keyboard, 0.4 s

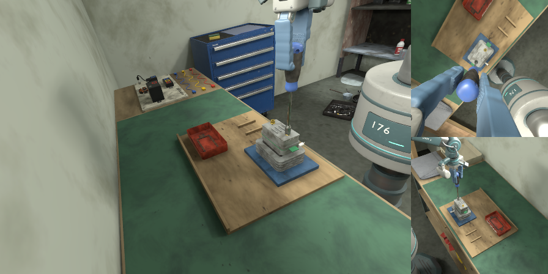R 175 156 467, 0 100 0, 73 0 69, 32. Base. Camera 1317, -9 57 82, 99 16 0

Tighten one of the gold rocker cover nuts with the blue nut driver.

> d6 s11 e47 x15
